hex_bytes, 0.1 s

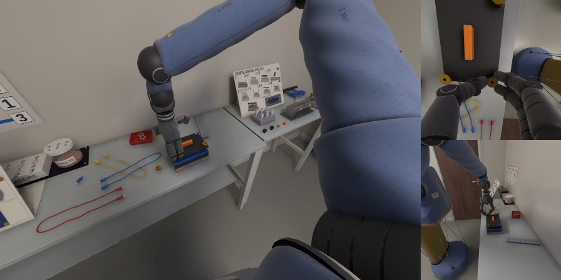R -155 474 451, 0 100 0, 49 0 -87, 12, tips 0 -18 176, 15 16 177, -15 18 178. Base. Camera 593, 0 66 75, 100 0 0

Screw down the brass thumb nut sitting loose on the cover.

8097FF7FB802801A45FF6800800800800800800800800800800800800
